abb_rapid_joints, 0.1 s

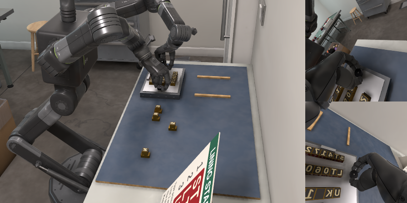R joints 134 20 -124 125 77 -75 126, 426 -88 936, 0 0 -100, 92 -39 0, 23, tips 16 27 124, 25 65 126, 6 66 125, -10 43 56, -22 42 51. L joints 113 13 -110 82 125 -110 -155, 429 99 937, 0 -1 -100, 78 -63 0, 23, tips 16 -27 124, 25 -65 125, 7 -66 126, -10 -43 56, -22 -42 51. Torso joints 232. Base. Camera 632 -1305 1670, -16 82 -55, 99 17 -5
T_ROB_R: MoveAbsJ [133.5,19.8,-123.6,125.2,76.7,-74.8,126.1], vmax, fine, tool0;
T_ROB_R: g_MoveTo 23.0;
T_ROB_R: Set_thumb [16.2,27.3,124.3];
T_ROB_R: Set_index [24.8,64.9,125.7];
T_ROB_R: Set_middle [6.1,65.8,125.3];
T_ROB_R: Set_ring [-10.0,43.1,56.0];
T_ROB_R: Set_little [-22.1,42.2,50.9];
T_ROB_L: MoveAbsJ [112.6,13.1,-110.3,81.6,125.0,-110.3,-154.6], vmax, fine, tool0;
T_ROB_L: g_MoveTo 23.5;
T_ROB_L: Set_thumb [15.6,-27.3,124.4];
T_ROB_L: Set_index [24.5,-65.3,125.1];
T_ROB_L: Set_middle [6.8,-66.3,125.7];
T_ROB_L: Set_ring [-10.0,-43.3,55.7];
T_ROB_L: Set_little [-21.8,-41.8,50.6];
Set_torso [231.6];
Set_base [0.0,0.0,0.0];

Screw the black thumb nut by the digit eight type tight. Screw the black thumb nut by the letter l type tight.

T_ROB_R: MoveAbsJ [133.5,19.9,-123.6,125.1,76.7,-74.8,126.0], vmax, fine, tool0;
T_ROB_R: g_MoveTo 27.6;
T_ROB_R: Set_thumb [16.2,23.8,124.3];
T_ROB_R: Set_index [24.3,69.0,125.7];
T_ROB_R: Set_middle [6.1,69.3,125.3];
T_ROB_R: Set_ring [-10.0,42.7,57.0];
T_ROB_R: Set_little [-21.8,42.2,50.8];
T_ROB_L: MoveAbsJ [112.6,13.0,-110.3,81.6,125.0,-110.4,-154.3], vmax, fine, tool0;
T_ROB_L: g_MoveTo 28.0;
T_ROB_L: Set_thumb [14.6,-24.4,124.4];
T_ROB_L: Set_index [24.5,-68.8,125.1];
T_ROB_L: Set_middle [6.8,-70.3,125.8];
T_ROB_L: Set_ring [-10.0,-42.9,56.7];
T_ROB_L: Set_little [-21.3,-41.3,51.3];
Set_base [0.1,0.0,0.0];
